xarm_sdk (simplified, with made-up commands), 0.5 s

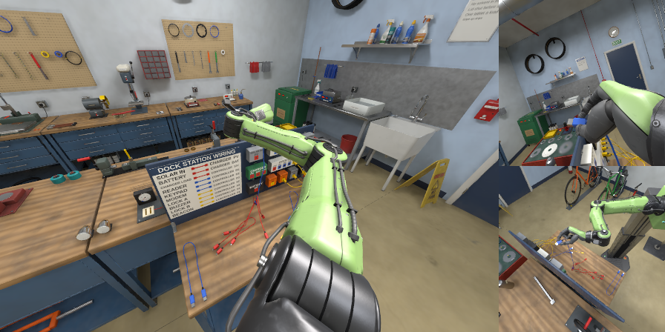R 404 -702 583, 43 -79 -44, -70 -60 38, 2, tips 12 35 123, 16 60 124, 7 45 63, -10 43 56. Base. Head -60 36. Camera 94 -77 814, 41 -70 -58, -86 -50 0
arm.set_servo_cartesian([403.6, -701.8, 582.6, 139.2, -54.4, -14.3])
arm.set_gripper_position(20)
arm.move_thumb(11.8, 35.1, 122.7)
arm.move_index(16.0, 59.7, 124.4)
arm.move_middle(6.6, 45.1, 62.6)
arm.move_ring(-10.1, 42.9, 55.8)
base.move(0.0, 0.0, 0.0)
head.move(-59.8, 35.5)

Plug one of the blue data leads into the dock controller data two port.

arm.set_servo_cartesian([391.3, -717.4, 604.3, 140.3, -52.1, -17.3])
arm.set_gripper_position(0)
arm.move_thumb(16.0, 57.4, 113.4)
arm.move_index(20.2, 36.5, 113.7)
arm.move_middle(6.6, 45.2, 62.7)
arm.move_ring(-10.0, 42.6, 56.4)
